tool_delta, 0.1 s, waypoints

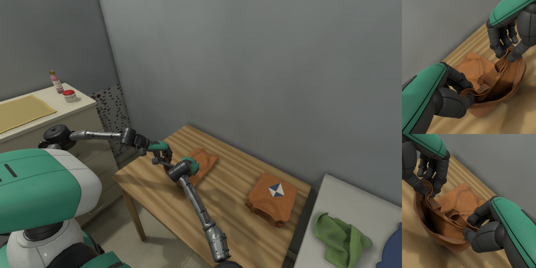R -57 677 555, -10 98 16, 33 -12 94, 0, tips 16 48 120, 18 61 126, 3 58 125, -13 54 122, -28 56 109. L -150 675 624, 19 98 -6, -82 13 -55, 0, tips 15 -48 121, 21 -59 126, 3 -57 124, -13 -53 122, -27 -55 110. Base. Camera 812, 2 63 78, 100 -3 0

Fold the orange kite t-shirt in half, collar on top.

R495526479501500497500t504522488i501479492m501492496r500500500l500500500 L494473479499500503500t505477486i498519492m501509496r500500500l500499500 B501500500
